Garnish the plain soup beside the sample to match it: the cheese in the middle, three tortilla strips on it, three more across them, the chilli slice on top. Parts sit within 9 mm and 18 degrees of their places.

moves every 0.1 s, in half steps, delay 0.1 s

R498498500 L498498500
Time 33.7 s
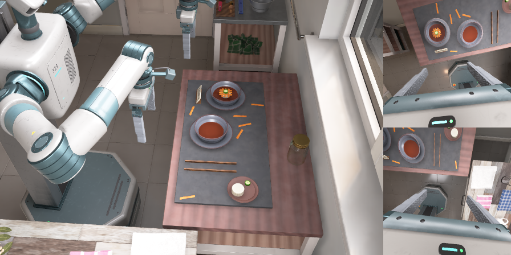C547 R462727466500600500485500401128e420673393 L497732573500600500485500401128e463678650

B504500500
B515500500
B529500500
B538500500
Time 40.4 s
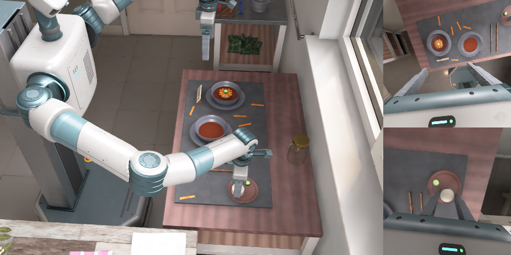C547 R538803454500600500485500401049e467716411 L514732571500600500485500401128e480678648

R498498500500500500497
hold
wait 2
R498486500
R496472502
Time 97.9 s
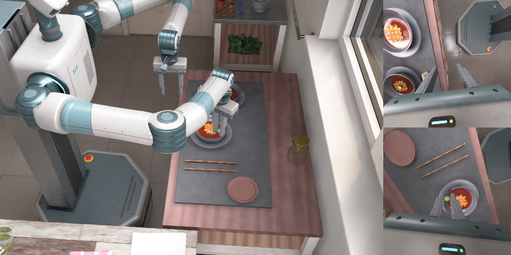C547 R523788512500600500420500560021e480705440 L477784563500600500400500508062e487707646

R468536559
R480530532
R489522515
R496512504
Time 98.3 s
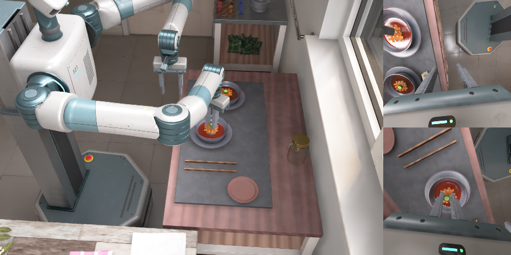C547 R517794524500600500420500560021e483708448 L477784563500600500400500508062e487707646

hold
R498502498
hold
hold
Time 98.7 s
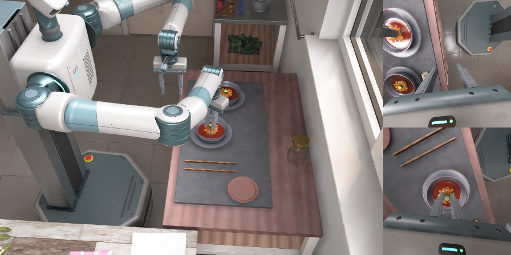C547 R516796525500600500420500560021e483709449 L477784563500600500400500508062e487707646

hold
hold
R498498496
hold
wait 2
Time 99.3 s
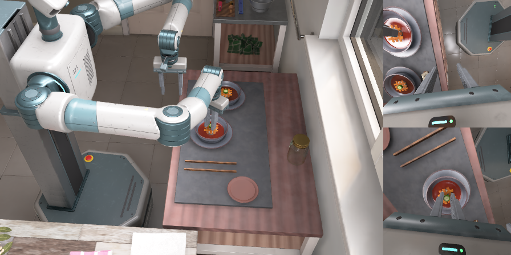C547 R516796524500600500420500560021e483709448 L477784563500600500400500508062e487707647

hold
R498502498
R498506496
R498510496
R498508496
hold
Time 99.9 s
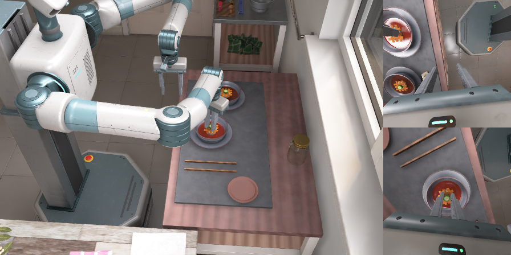C547 R516797524500600500420500560021e483710448 L477784563500600500400500508062e487707647

R498502498500500500507
hold
hold
hold
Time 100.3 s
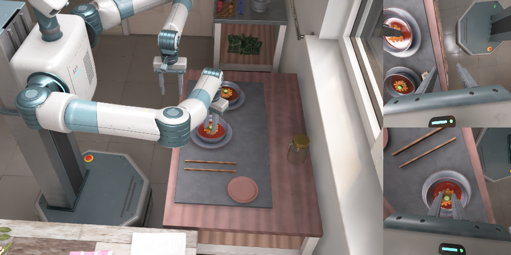C547 R516798524500600500420500560028e483711448 L477784563500600500400500508062e487707647

R498496498
R498486498
R496472496
R491448487
R482430471500500500540
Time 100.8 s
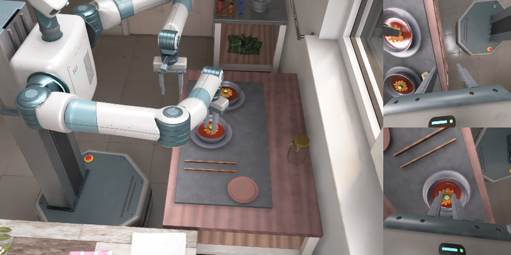C547 R516795524500600500420500560028e483710448 L477784563500600500400500508062e487707647

R466418444500500500540
R452416421500500500540e470444416
R438424400500500500527e458444397
R434432391
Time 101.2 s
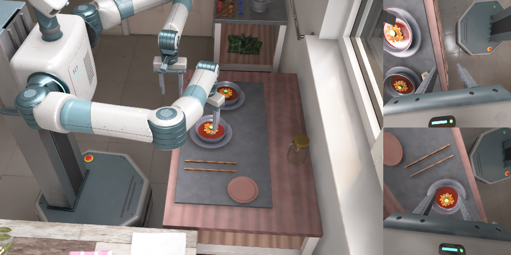C547 R511782515501600500420500560085e480702439 L477784563500600500400500508062e487707647

R431440387
R432446391
R438456402
R450466420
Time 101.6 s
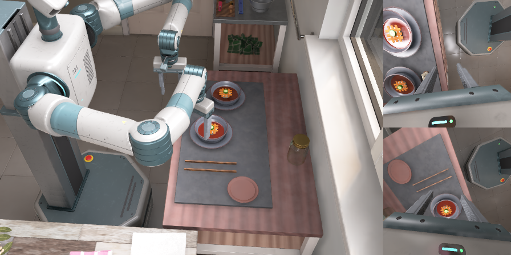C547 R500773496501600500420501560090e470694420 L477784563500600500400500508062e487707647

R464478443
R477486464
hold
hold
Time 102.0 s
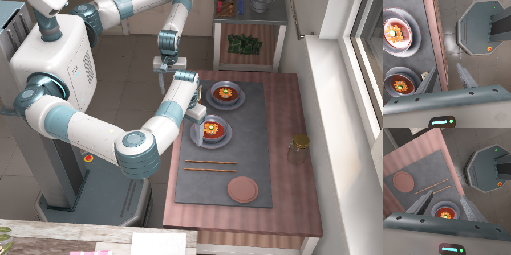C547 R494769487501600500420500560090e463692409 L477784563500600500400500508062e487707647

hold
hold
hold
hold
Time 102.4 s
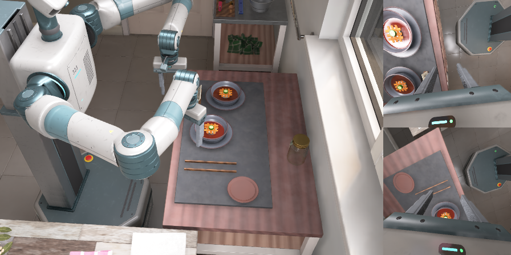C547 R494769487500600500420500560090e462692408 L477784563500600500400500508062e487707647

hold
hold
hold
hold
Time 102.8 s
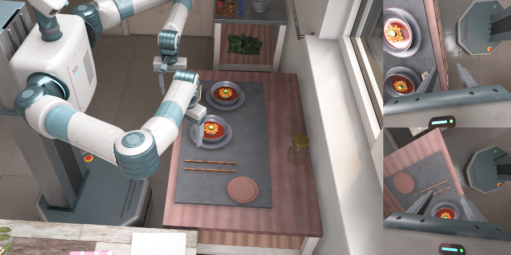C547 R494769486500600500420500560090e462692408 L477784563500600500400500508062e487707647

done
